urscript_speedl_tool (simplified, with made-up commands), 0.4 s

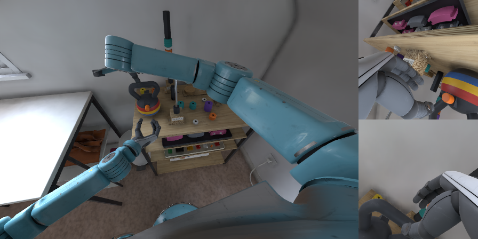R -171 282 464, -1 95 32, -9 -32 94, 42, tips 15 18 125, 21 75 125, 4 76 125. L -144 423 325, -18 -4 98, -84 -51 -18, 36, tips 15 -22 125, 21 -72 125, 4 -72 125. Base. Camera 533, 0 78 63, 100 0 0

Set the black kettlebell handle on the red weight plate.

right: speedl(in_tool([0.000, 0.002, 0.003, 0.00, 0.00, 0.00]), a=5)
right: rq_move(143)
right: set_thumb([0.000, 0.000, 0.000])
right: set_index([0.000, 0.000, 0.000])
right: set_middle([0.000, 0.000, 0.000])
left: speedl(in_tool([0.000, 0.000, 0.000, 0.00, 0.00, 0.00]), a=5)
left: rq_move(161)
left: set_thumb([0.000, 0.000, 0.000])
left: set_index([0.000, 0.000, 0.000])
left: set_middle([0.000, 0.000, 0.000])
set_base([0.000, 0.000, 0.000])
